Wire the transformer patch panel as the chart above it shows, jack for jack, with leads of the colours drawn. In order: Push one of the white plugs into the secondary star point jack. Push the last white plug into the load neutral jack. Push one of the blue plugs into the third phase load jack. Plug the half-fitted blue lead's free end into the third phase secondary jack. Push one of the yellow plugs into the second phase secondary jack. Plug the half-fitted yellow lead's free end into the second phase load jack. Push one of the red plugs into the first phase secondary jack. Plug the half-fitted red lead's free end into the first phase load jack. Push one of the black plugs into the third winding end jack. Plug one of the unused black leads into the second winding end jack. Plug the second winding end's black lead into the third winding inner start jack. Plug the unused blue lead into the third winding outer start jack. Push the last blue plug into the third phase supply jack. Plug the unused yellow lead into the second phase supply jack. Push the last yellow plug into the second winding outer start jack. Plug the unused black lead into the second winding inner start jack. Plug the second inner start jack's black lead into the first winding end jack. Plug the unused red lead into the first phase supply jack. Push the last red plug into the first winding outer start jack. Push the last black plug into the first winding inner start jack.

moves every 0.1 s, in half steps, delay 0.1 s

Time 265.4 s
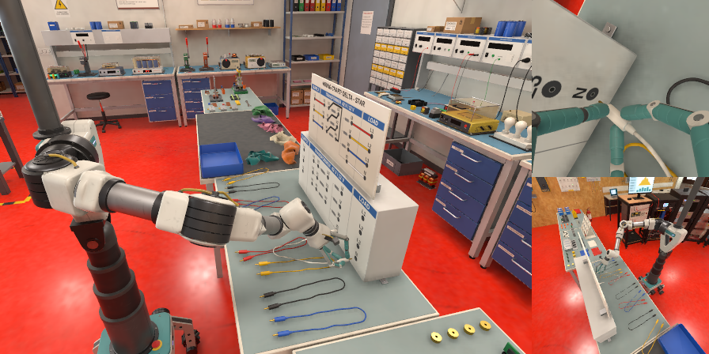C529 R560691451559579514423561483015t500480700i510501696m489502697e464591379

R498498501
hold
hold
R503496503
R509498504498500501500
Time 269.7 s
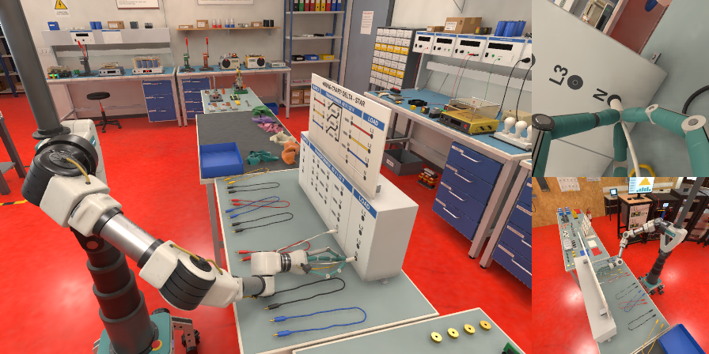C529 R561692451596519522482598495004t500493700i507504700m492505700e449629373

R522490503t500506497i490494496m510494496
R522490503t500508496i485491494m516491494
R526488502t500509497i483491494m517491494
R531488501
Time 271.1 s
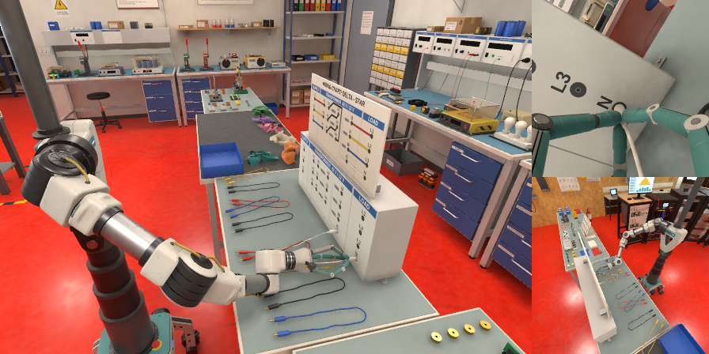C529 R564690451596519522481598495009t500490698i509505698m489506698e450628374

R433476487498500510500i506503501m495504501
R424458483496500517500m499501500e488458431
R417438477498502526500e487438419
R412414464503504538500e483414403
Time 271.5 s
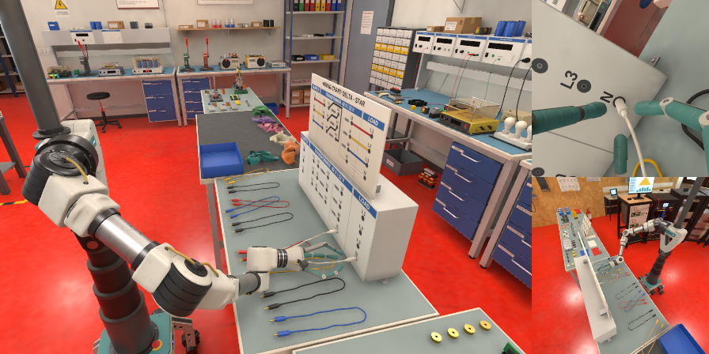C529 R555687449595524522476597494035t500476699i521512700m479512699e448625365

R408400446508508549500e475398395
R407390427518516560500e462386387
R408392415529526567500e452386393
R418412418544542573500
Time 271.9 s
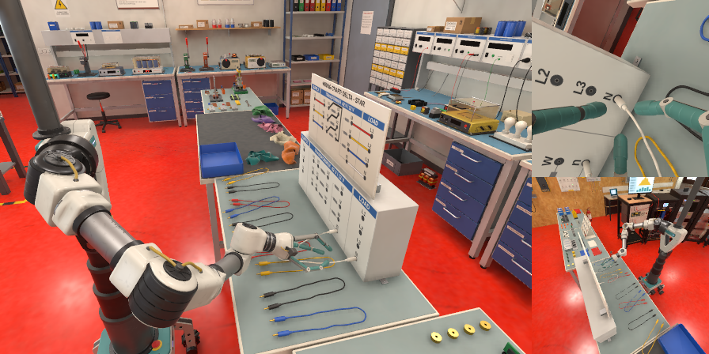C529 R541674440587546519453588500035t500476699i521512700m480512699e445609349

R430436427555558578500
R443462440559574579500
R453478449557586576500
R460488455550594572500
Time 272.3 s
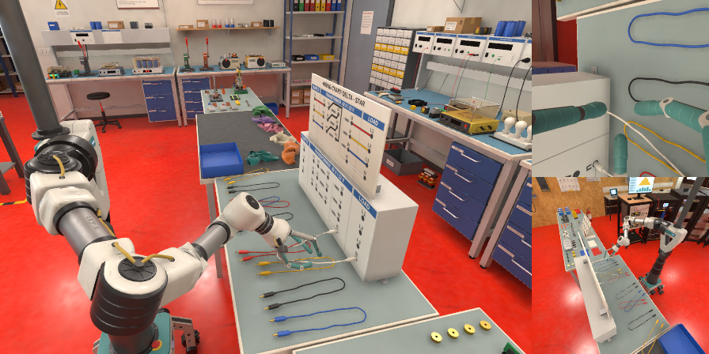C529 R528664426566574514428557538035t500476699i521512700m480512699e438595337

R465494458544600571500
R468500461534604568500e525476523
R470504464529608565500e532478531
R473506467519612563500
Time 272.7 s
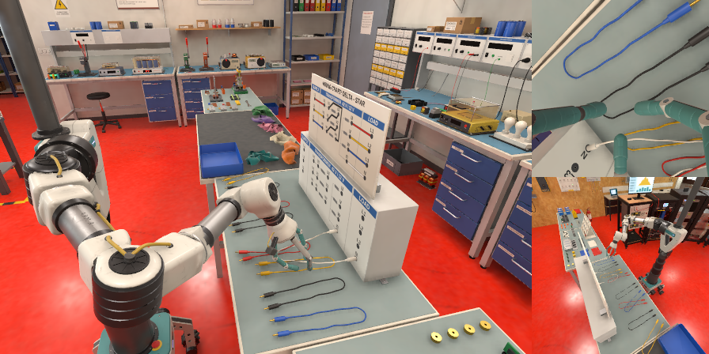C529 R521665418538592508448514584035t500476699i521512700m480512699e440591338

R473508467510614558500
R475512469501616556500
R477512469493616554500
R477516469483616551500e545500561
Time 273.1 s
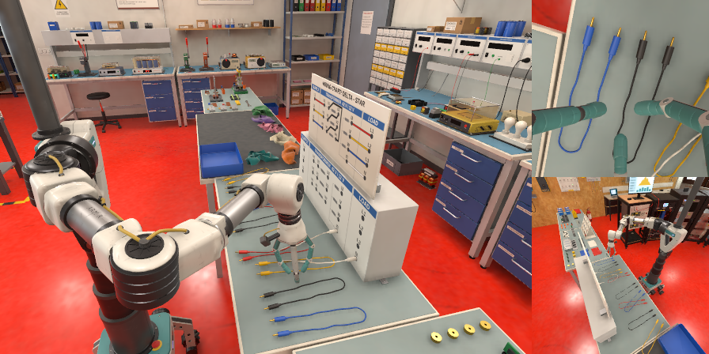C529 R515667412508600502508498600035t500476699i521512700m480512699e446589344

R477518469475616549500
R479518470468614546500
R479518470460608544500
R482518475460594537500
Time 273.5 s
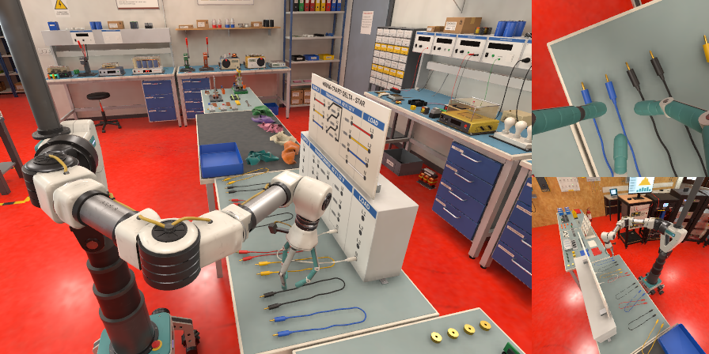C529 R510670406478597495565519574035t500476699i521512700m480512699e453589354

R484516480459578531500
R487512484466558522500
R488506489474542514500
R491502494485524509500
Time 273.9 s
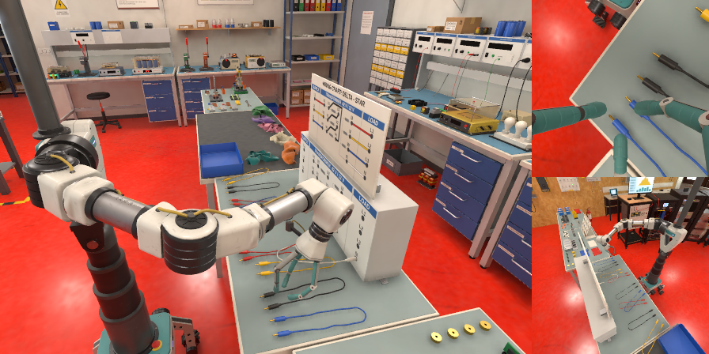C529 R506673402456589491584545529035t500476699i521512700m480512699e458592365

Re507498514
hold
hold
hold
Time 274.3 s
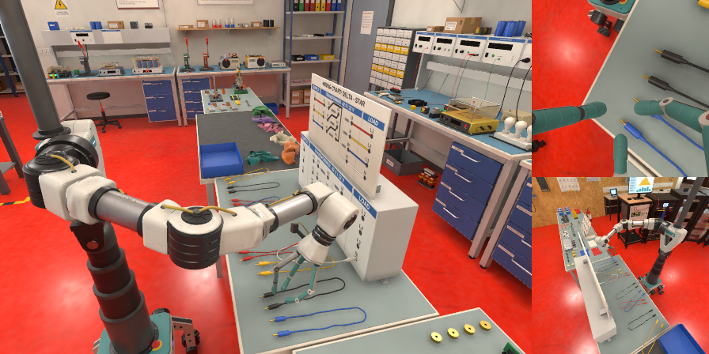C529 R505673401451587490585550517035t500476699i521512700m480512699e459592367

hold
B504500500
B516499500
B531498500
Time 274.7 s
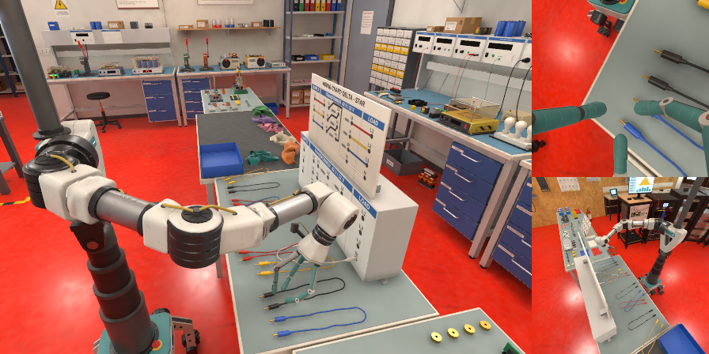C529 R505673401451587490585550518035t500476699i521512700m480512699e460592367

B539497500
B535498500
B522499500
hold
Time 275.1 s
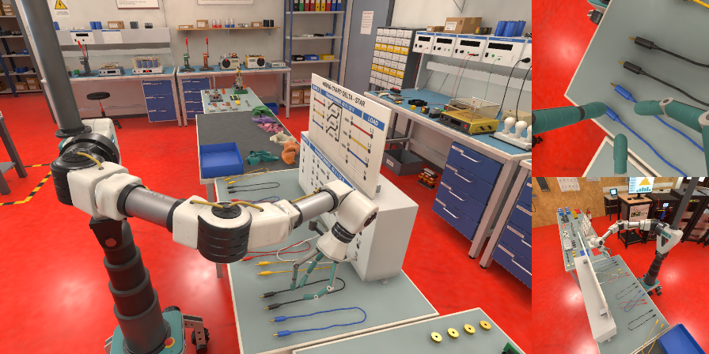C529 R520674405451586490585550518035t500476699i521512700m480512699e474592371

hold
hold
hold
hold
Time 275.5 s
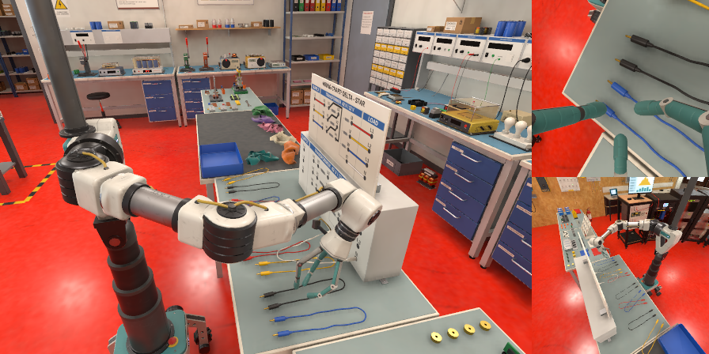C529 R521673405451587490585550518035t500476699i521512700m480512699e475592371

hold
hold
R480518497499502506500i499500499
R465540493498502510500t500511497i484491495m514491496
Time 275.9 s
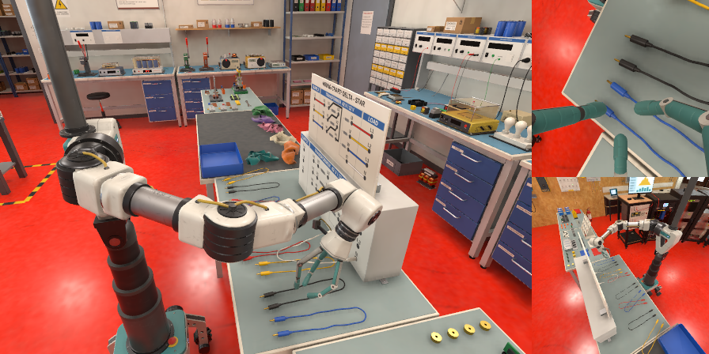C529 R521673405451587490585550518035t500476699i521512700m480512699e475592371

R449564489496502516500t500501500i498499500m501499500
R441574487496504517500t500507499i492495498m508495498
R441576489498504516500t500497502i506503502m495503502
R445574490499504514500
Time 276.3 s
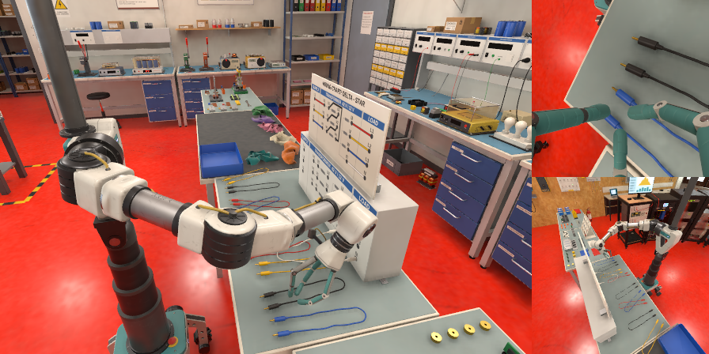C529 R514681403445583489581556516021t500481698i513508698m486508698e475597370

R456568493
R466562496
R478552499500500502500e500522510
R485542500
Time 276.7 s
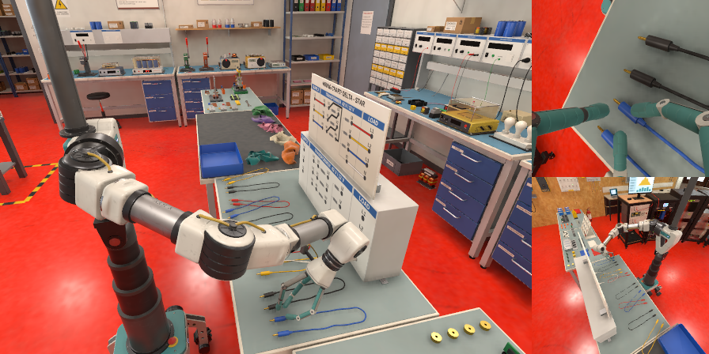C529 R507693402440579490578561514028t500480700i517510699m483510699e473603370

R492532500
R494526500
R496516501
hold
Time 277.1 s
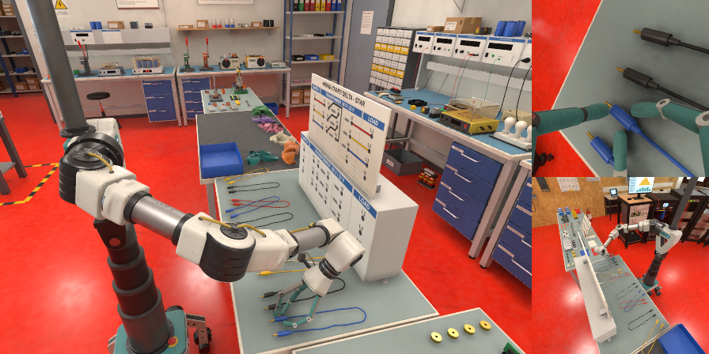C529 R505700401439579490577562514028t500480700i517510699m482510699e473605371

Ri500502501
Rm500503501
Ri501504502
Rm500505502
Ri474487490m526488490
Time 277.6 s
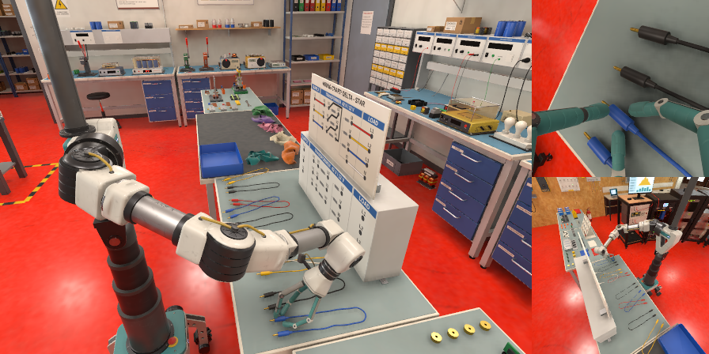C529 R505700401439579490578561514026t500480700i517507699m482508699e473606371

Ri474487489m526487489
Ri480490490m520489490
Ri482499493m518498493
Ri483501494m518500494
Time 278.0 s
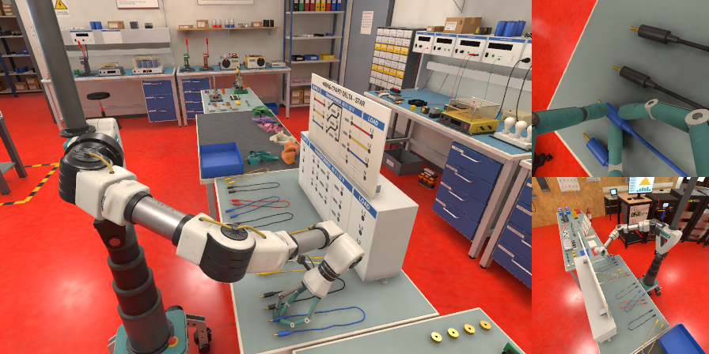C529 R505701401439579490577562514015t500479700i510499696m489500696e473606371

Rt500499500
Ri483501494
Rt500501500i482499494
hold
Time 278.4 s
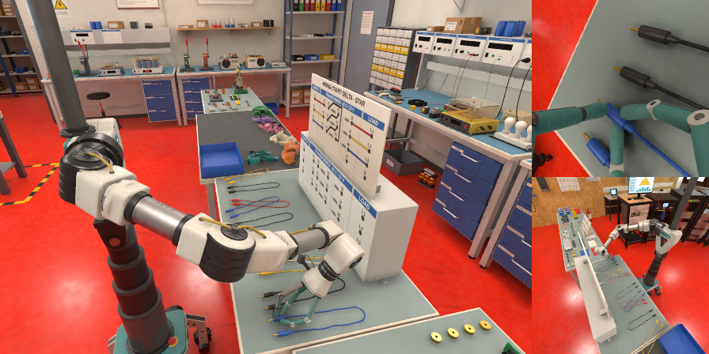C529 R505701401439579490577562514016t500478700i510501696m490501696e473606371

hold
hold
R499476504501498496500
R502454507502496492500
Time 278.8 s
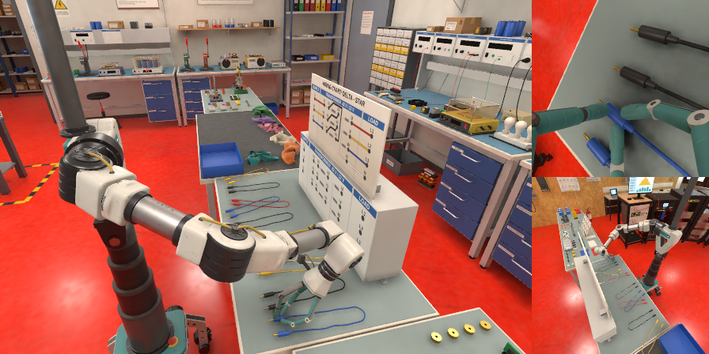C529 R505701401439579490578562514015t500479700i510501696m490502696e473606371

R512428517507492479500
R519416530515488465500
R533406549523480442500
R542406564530470423500
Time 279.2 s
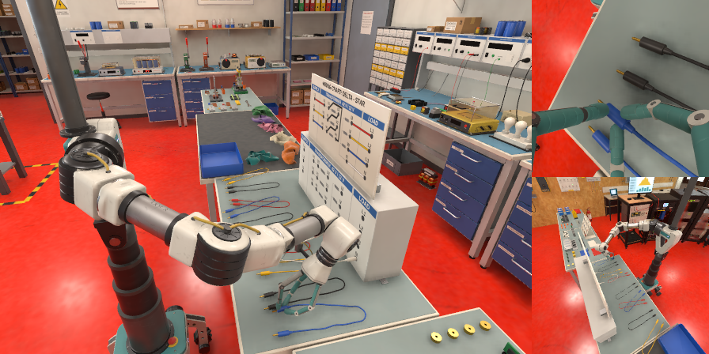C529 R508691405451586491584550521015t500479700i510501696m490502696e471600365

R547414576532452413500e441456405
R550426579530434413500e447470423
R549444578521412425500e465484452
R546458571510398436500e475498469
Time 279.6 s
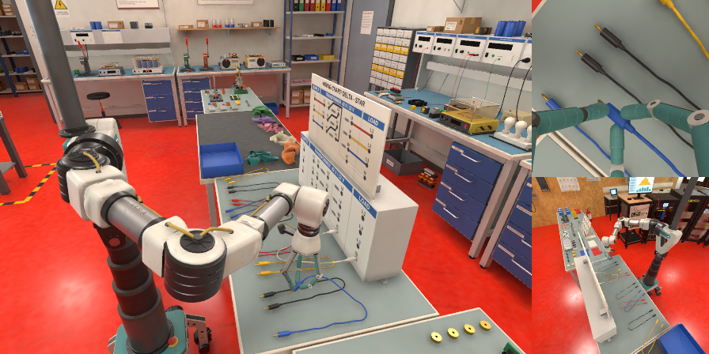C529 R520679416497600499586503550015t500479700i510501696m490502696e463593350

R542470564497388448500e489500487
R537476557487384453500e495502495
R536480552478384457500e500502500
R535484550471384460500e505500505
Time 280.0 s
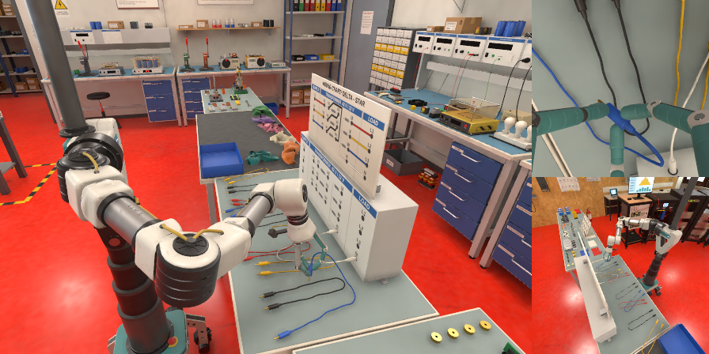C529 R529674427526596506538484591015t500479700i510501696m490502696e460592347

R533486548464384462500e510496511
R532488545460386463500
R533488543453386464500
R531490543449388465500
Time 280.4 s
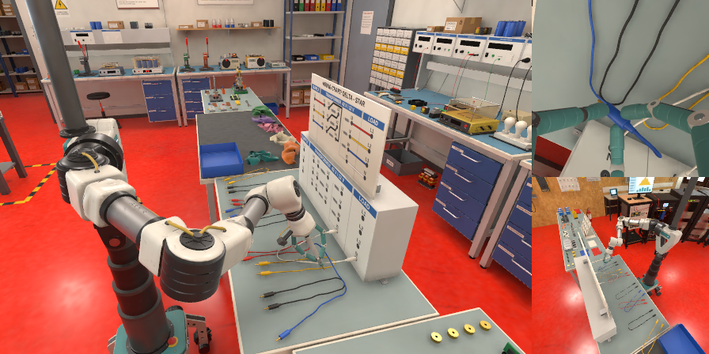C529 R536672434541591510473502596015t500479700i510501696m490502696e462592349

R531492541445390466500
R531492541443392465500e516488520
R529492540440394467500e519480523
R528494538438398468500
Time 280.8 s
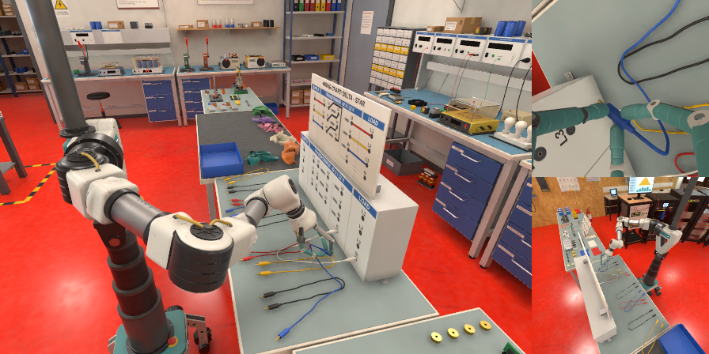C529 R543671441552585512427537557015t500479700i510501696m490502696e465591352

R525494533441410471500
R522494528449422475500
R515496522460440480500
R511496515470456486500
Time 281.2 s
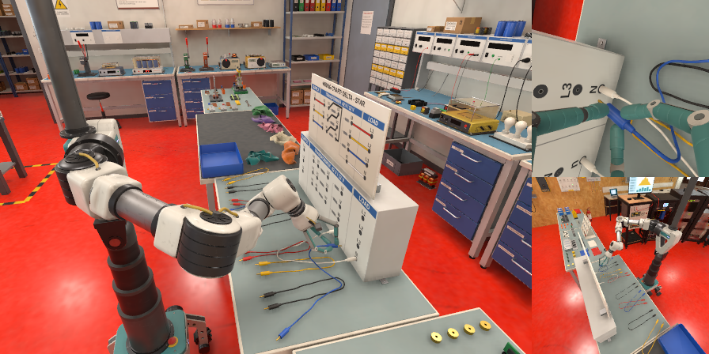C529 R548670446558580513419559501015t500479700i510501696m490502696e468587357

R504498509482474491500
hold
hold
hold
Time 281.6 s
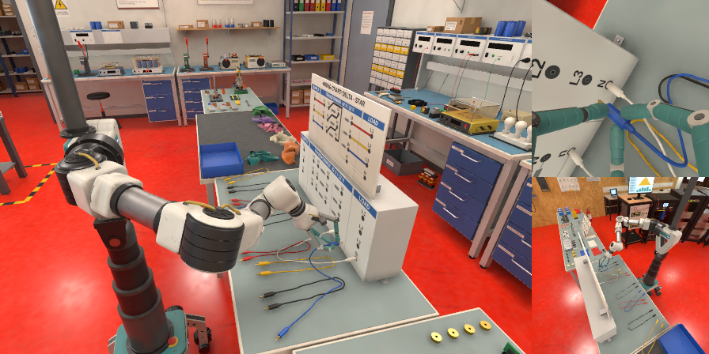C529 R549670448560579514423562483015t500479700i510501696m490502696e469586358

R498496501
hold
hold
B499500500
B490501500
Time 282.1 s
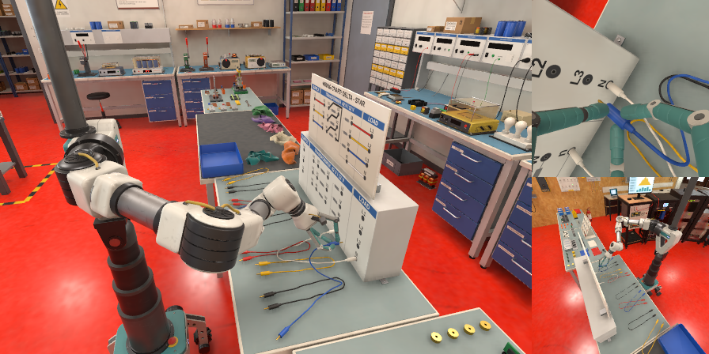C529 R549669448560579514423562482015t500479700i510501696m490502696e469586358

B476502500
B465503501
B464503501
B474502500
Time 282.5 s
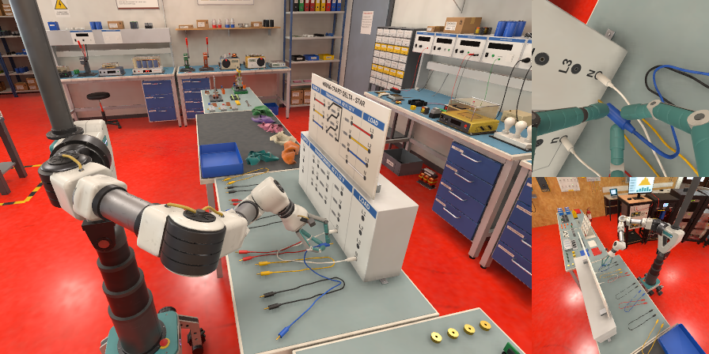C529 R538669446560578514424562482015t500479700i510501696m490502696e461586357

hold
hold
hold
hold
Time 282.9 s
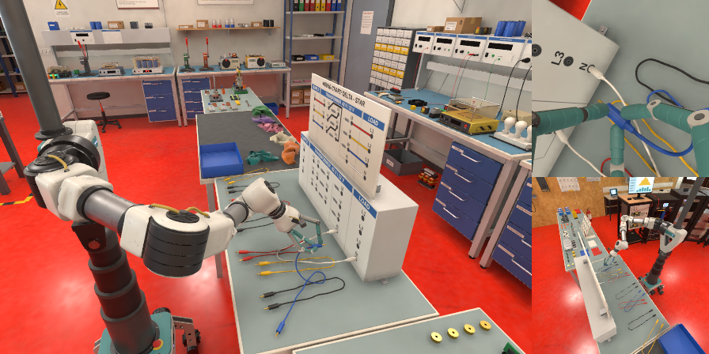C529 R534670445560579514423562482015t500479700i510501696m490502696e454586355

hold
hold
hold
R517502506
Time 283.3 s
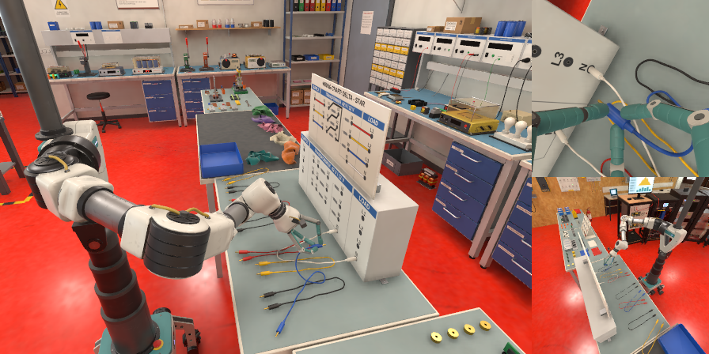C529 R534670445560579514423562482015t500479700i510501696m490502696e455586355

R539508510
R556514516
R564518516
R564516518
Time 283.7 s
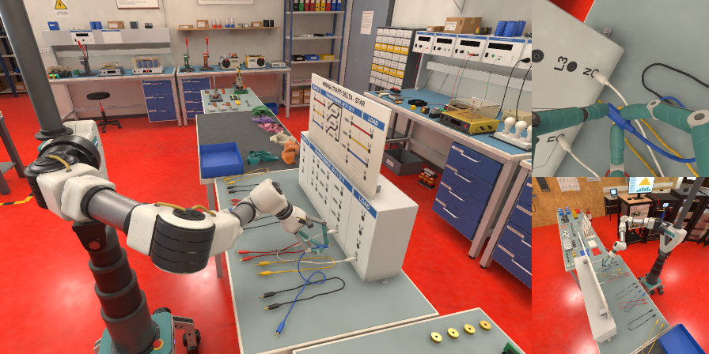C529 R541671446560579514423562482015t500479700i510501696m490502696e456587358

R560514515
R556514516
R552512513
R547512512
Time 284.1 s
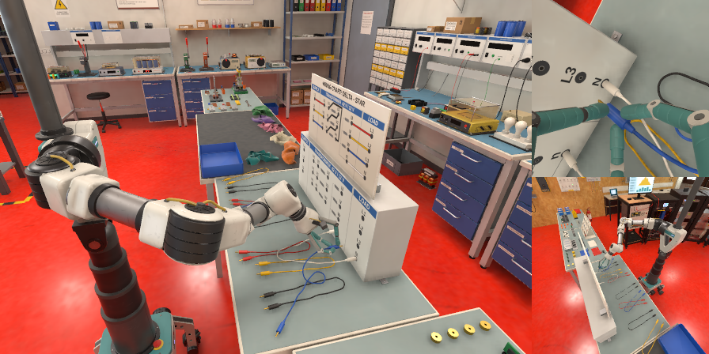C529 R551674449560579514423562482015t500479700i510501696m490502696e460588365

R543510511
R539510510
R533508510
R521504507
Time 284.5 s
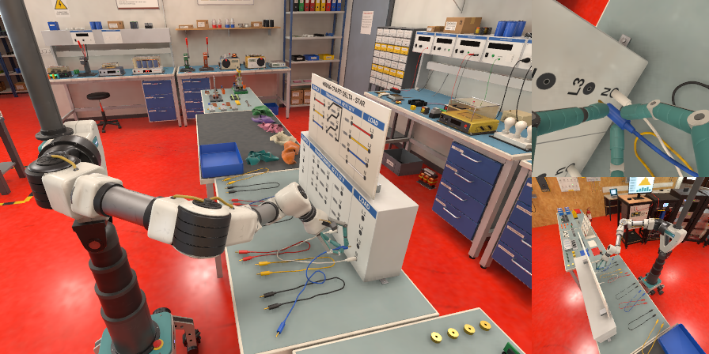C529 R558677450560579514423562483015t500479700i510501696m490502696e462590370

hold
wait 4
R498498500
hold
R500498500
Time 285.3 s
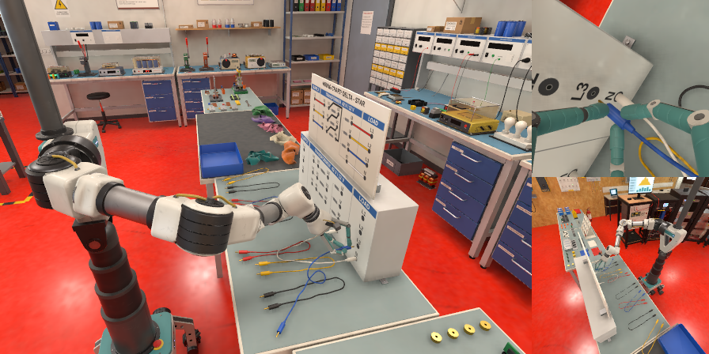C529 R561677451560578514423562483015t500479700i510501696m490502696e463591373

hold
hold
R498496501
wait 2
R500496502500502500500
R503494503500504500500
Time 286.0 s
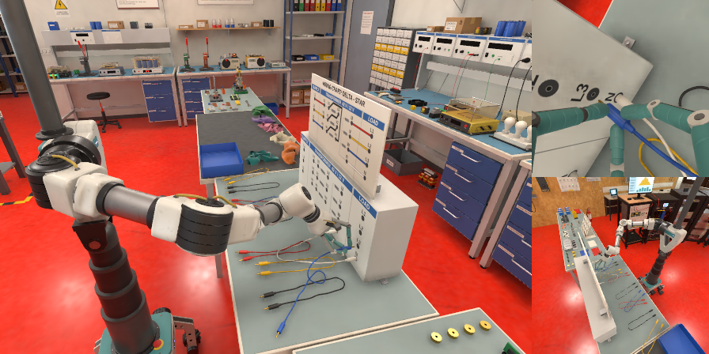C529 R561677451560578514423562483015t500479700i510501696m490502696e463591373

R509494504
R511494505
R511496505
R511496505
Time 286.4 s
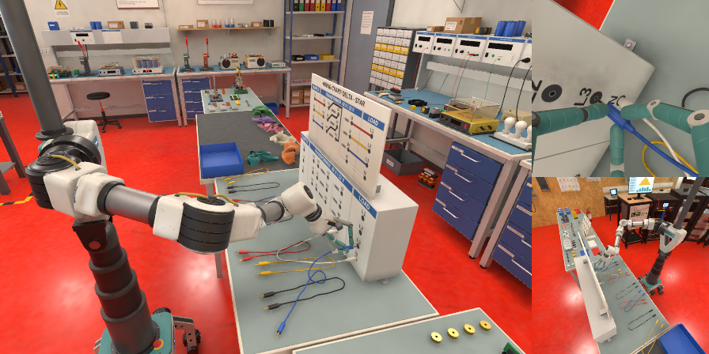C529 R563677451560579513423562484015t500479700i510501696m490502696e463591374

R513496505
R515494506
R515494506
R517494506
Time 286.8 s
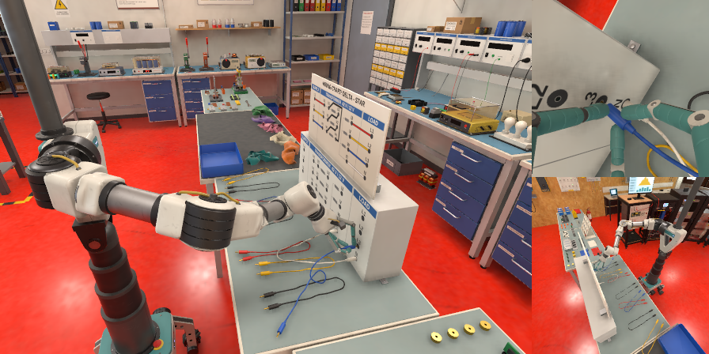C529 R565677452560579513423562484015t500480700i510502696m490503696e464591376

R513494505
hold
hold
hold
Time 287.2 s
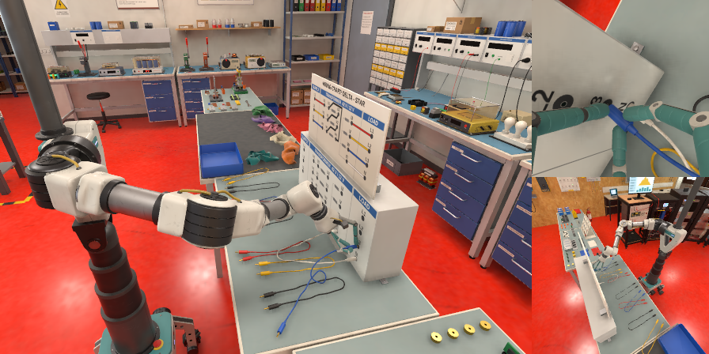C529 R567677452560579513423562484016t500480700i510504696m490505696e464591378

R500498502502500482500t500503500i505505503m495505503
R498502501507500465500t500505498i499502501m500501501
R494508499511500447500t500514495i487493496m512493496
R488510499514498437500t500521491i474485488m526485488
